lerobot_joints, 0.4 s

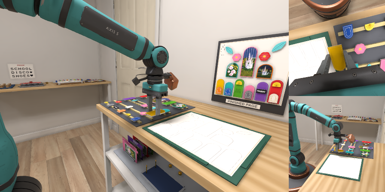R joints 42 -7 118 0 69 -7, 434 -332 53, 0 1 -100, 57 82 1, 41. Base. Camera -111 -457 249, 93 29 -23, 30 -96 1
{"j1.pos": 41.8, "j2.pos": -7.3, "j3.pos": 118.2, "j4.pos": 0.4, "j5.pos": 69.1, "j6.pos": -7.2, "grip.pos": 37, "forward.pos": 0.0, "left.pos": 0.0, "turn_left.pos": 0.0}

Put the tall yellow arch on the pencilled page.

{"j1.pos": 48.9, "j2.pos": -8.2, "j3.pos": 120.2, "j4.pos": -0.2, "j5.pos": 68.0, "j6.pos": -14.0, "grip.pos": 32, "forward.pos": 0.0, "left.pos": -0.3, "turn_left.pos": 0.0}
